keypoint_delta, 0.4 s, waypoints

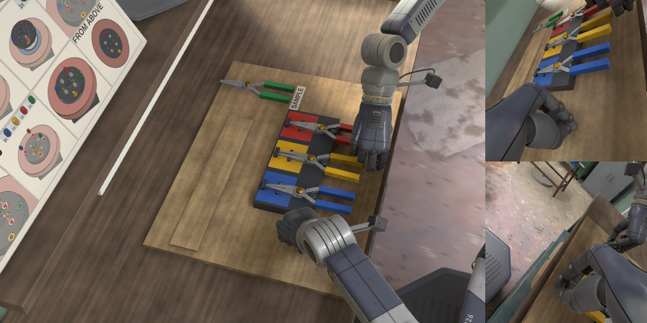R 224 1051 851, 0 100 0, -20 0 -98, 0, tips 15 41 124, 24 50 125, 6 49 125, -10 41 60, -22 40 54. L 70 1070 664, -2 100 1, 29 2 -96, 0, tips 14 -48 122, 22 -44 123, 6 -48 123, -10 -42 57, -22 -41 52. Base. Camera 1094, -4 77 64, 100 5 0

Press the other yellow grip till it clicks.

R482500509499501504500501495t500502499i499498499m500499500r500500499l500500500 L501517500503499499503500499t508464476i495515491m498518488r499500500l500500500 B500500500
